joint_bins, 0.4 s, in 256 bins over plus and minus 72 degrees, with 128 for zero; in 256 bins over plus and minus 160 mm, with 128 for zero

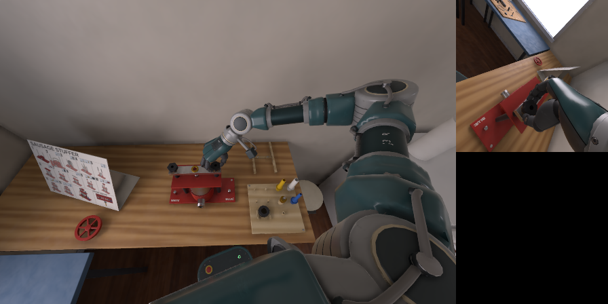R joints 83 54 -110 109 109 -39 -55, 431 -86 278, 3 2 -100, -5 100 2, 28, tips 16 25 124, 24 67 125, 7 69 125, -9 40 58, -21 40 53. Torso joints 898. Base. Camera 119 -29 838, 53 -18 -83, -33 -94 0

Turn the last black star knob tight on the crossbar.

139 130 110 142 66 149 220 36 127 128 128 128 128 128 128 128 128 128 129 126 128 129 126 129 128 128 128
